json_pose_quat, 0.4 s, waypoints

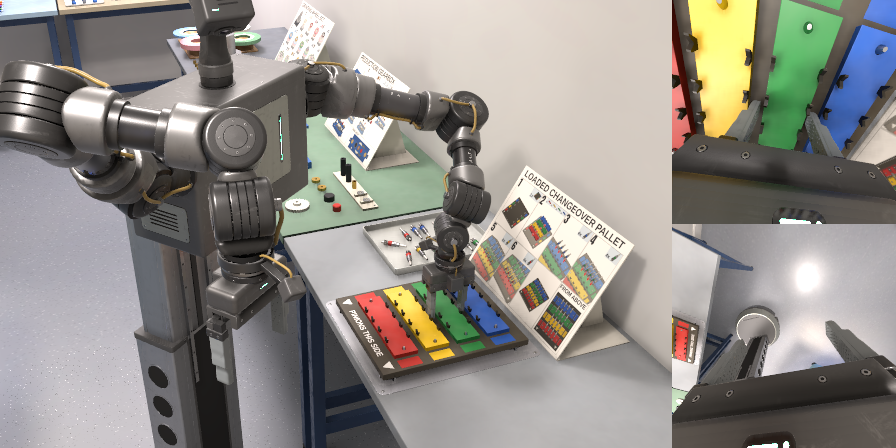R 452 -446 462, 0 0 -100, 0 -100 0, 110. L 411 313 42, 0 1 -100, 63 77 1, 64. Base. Camera 977 -1086 1107, -46 74 -49, 85 52 -1
{"right": {"position": [0.452, -0.446, 0.462], "rotation": [0.000, -1.000, 0.000, 0.000], "gripper": 0.110}, "left": {"position": [0.411, 0.313, 0.042], "rotation": [0.002, -0.336, -0.942, -0.004], "gripper": 0.064}, "base": [0.000, 0.000, 0.000]}

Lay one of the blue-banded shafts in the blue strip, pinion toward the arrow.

{"left": {"position": [0.411, 0.314, 0.058], "rotation": [0.002, -0.342, -0.940, -0.004]}}
